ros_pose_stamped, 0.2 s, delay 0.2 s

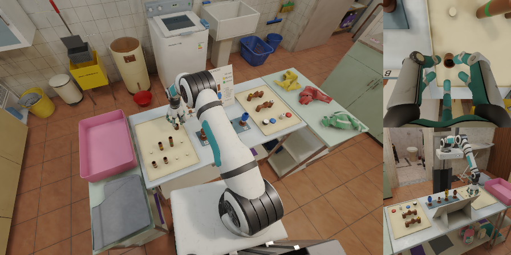R 683 134 95, -1 -1 -100, 69 73 -1, 52, tips 0 -34 147, 32 -11 147, 20 28 147, -20 27 146, -33 -11 147. Base. Camera 15 174 977, 56 -12 -82, -20 -98 0
pose: {position: {x: 0.6833, y: 0.1337, z: 0.0954}, orientation: {x: -0.369, y: -0.930, z: 0.004, w: 0.002}}
gripper: {position: 0.0519}
thumb: {thumb_x: 0.0000, thumb_y: -0.0337, thumb_z: 0.1467}
index: {index_x: 0.0322, index_y: -0.0108, index_z: 0.1468}
middle: {middle_x: 0.0202, middle_y: 0.0276, middle_z: 0.1467}
ring: {ring_x: -0.0200, ring_y: 0.0274, ring_z: 0.1462}
little: {little_x: -0.0328, little_y: -0.0106, little_z: 0.1467}
base: {forward: 0.0000, left: 0.0000, turn_left: 0.000}

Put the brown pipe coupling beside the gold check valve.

pose: {position: {x: 0.6880, y: 0.1401, z: 0.0673}, orientation: {x: -0.369, y: -0.929, z: 0.000, w: 0.000}}
gripper: {position: 0.0521}
thumb: {thumb_x: 0.0000, thumb_y: -0.0338, thumb_z: 0.1467}
index: {index_x: 0.0321, index_y: -0.0109, index_z: 0.1469}
middle: {middle_x: 0.0204, middle_y: 0.0275, middle_z: 0.1466}
ring: {ring_x: -0.0195, ring_y: 0.0277, ring_z: 0.1464}
little: {little_x: -0.0333, little_y: -0.0105, little_z: 0.1464}
base: {forward: -0.0002, left: -0.0002, turn_left: 0.000}
